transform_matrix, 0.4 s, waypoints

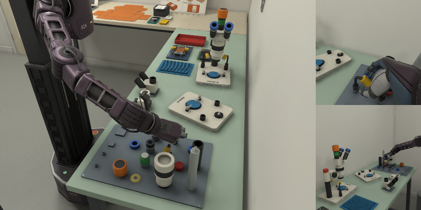R 606 -352 85, 0 58 -82, 100 -1 0, 34, tips 12 16 104, 20 63 106, 6 62 105, -8 34 56, -18 33 50. Base. Camera 732 -965 651, -23 78 -59, 96 28 0
matrix: 0.009 1.000 0.003 0.606 0.817 -0.009 0.577 -0.352 0.577 -0.003 -0.817 0.085; gripper: 0.034; thumb: 0.012 0.016 0.104; index: 0.020 0.063 0.106; middle: 0.006 0.062 0.105; ring: -0.008 0.034 0.056; little: -0.018 0.033 0.050
base: 0.000 0.000 0.000

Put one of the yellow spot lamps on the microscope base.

matrix: 0.009 1.000 0.003 0.606 0.817 -0.009 0.577 -0.352 0.577 -0.002 -0.817 0.085; gripper: 0.021; thumb: 0.012 0.022 0.104; index: 0.020 0.053 0.106; middle: 0.006 0.055 0.105
